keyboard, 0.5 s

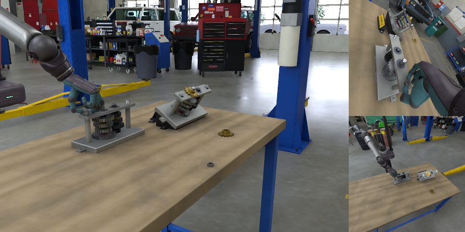R -277 282 1038, -2 100 -2, 96 2 26, 11, tips 17 28 107, 18 65 108, 6 43 74, -10 40 66, -21 40 60. Base. Camera 1256, 0 27 96, 100 0 0

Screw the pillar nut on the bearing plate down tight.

> d1 r1 q41 x8 thumb 0 5 0 index 0 -5 0
